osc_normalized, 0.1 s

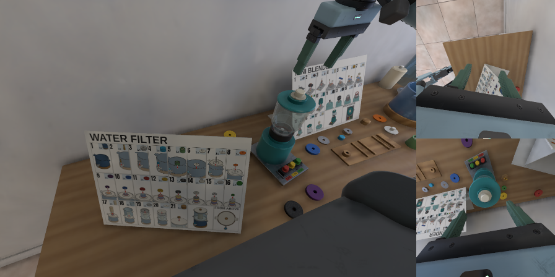R 474 -420 381, 11 1 -99, -1 100 0, 90. L 461 335 329, -1 0 -100, 94 -34 -1, 61. Base. Head -21 48. Camera 192 -28 557, 63 -24 -74, -36 -93 0

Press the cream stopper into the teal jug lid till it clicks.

done
